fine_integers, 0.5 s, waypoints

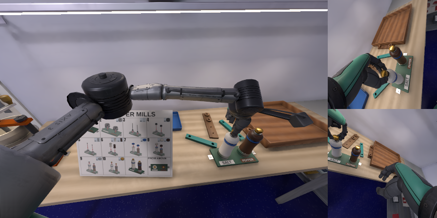R 342 -444 271, 0 0 -100, 100 -1 0, 28, tips 15 25 125, 24 68 125, 7 68 125, -10 40 66, -22 39 60. L 461 -183 180, -1 0 -100, -88 48 1, 16, tips 16 -31 124, 24 -62 126, 6 -62 125, -10 -40 63, -21 -39 57. Base. Camera 122 20 510, 78 19 -60, 22 -98 -2
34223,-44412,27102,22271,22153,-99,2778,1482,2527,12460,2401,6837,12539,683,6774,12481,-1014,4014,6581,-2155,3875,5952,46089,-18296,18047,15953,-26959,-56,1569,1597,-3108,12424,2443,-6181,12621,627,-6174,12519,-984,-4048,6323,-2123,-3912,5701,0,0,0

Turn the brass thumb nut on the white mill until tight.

34231,-44368,26999,22211,22219,-120,2716,1371,2675,12346,2405,6842,12537,681,6750,12487,-1018,4021,6585,-2161,3977,5821,46095,-18261,18096,1132,-31277,50,106,1583,-4505,11977,2288,-5351,12384,627,-5574,12319,-976,-4043,5858,-2081,-3913,5424,6,-56,-3
